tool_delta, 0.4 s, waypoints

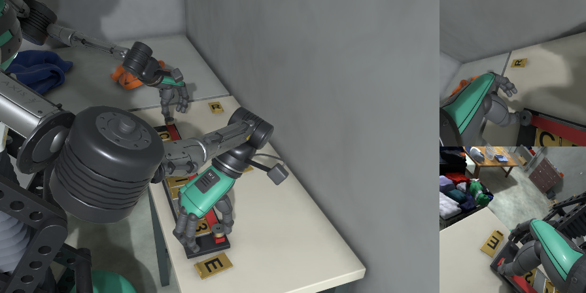R -28 566 519, 0 100 -1, -84 -1 -55, 57, tips 18 0 125, 24 73 126, 7 73 126, -10 40 66, -21 39 60. L -128 569 988, 0 100 1, -53 1 -85, 39, tips 10 -18 124, 24 -73 126, 6 -72 125, -10 -40 66, -21 -39 59. Camera 608, 0 57 82, 100 0 0

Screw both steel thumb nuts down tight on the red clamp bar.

R478490502499500500463t498538496m500500500r500500500l500500500 L526518498500501500494t508494500l501500499
